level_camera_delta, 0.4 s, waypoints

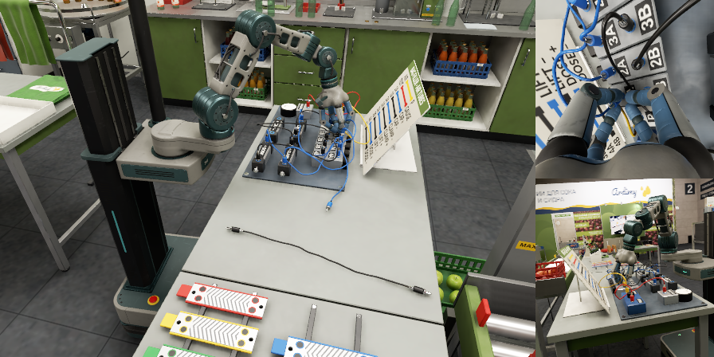R 257 659 1226, 26 95 -18, -16 23 96, 13, tips 0 -18 156, 14 0 155, 0 14 155, -22 0 158. Base. Camera 1584, 0 59 81, 100 1 0

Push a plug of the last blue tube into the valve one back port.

R502496500504500505515t500495502i505500503m500506503r503500500 B500500500
